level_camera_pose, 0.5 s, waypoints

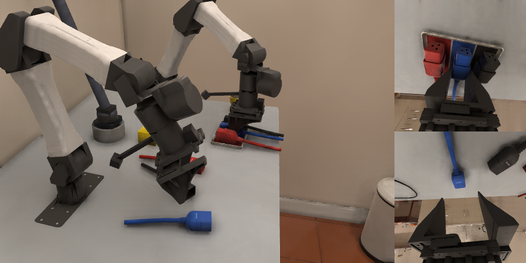R -26 457 583, 51 86 -3, -1 4 100, 75. L 124 532 987, 2 100 -1, 30 0 95, 29. Camera 1358, 1 48 88, 100 -2 0
R494614396551586497499504600075 L531633497502600499530500595029

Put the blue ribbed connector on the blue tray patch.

R493614396551586498499504600074 L531634496503600498530501595044
